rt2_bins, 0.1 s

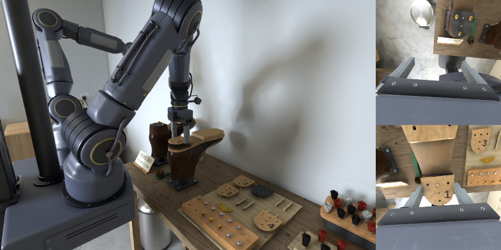R 412 -59 209, 0 0 -100, -1 -100 0, 71. L 363 258 340, 0 0 -100, 0 -100 0, 110. Base. Camera -43 -671 473, 61 75 -27, 78 -63 0

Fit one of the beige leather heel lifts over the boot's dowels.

0 128 128 124 128 128 128 113 128 128 128 128 128 128 0 128 128 128
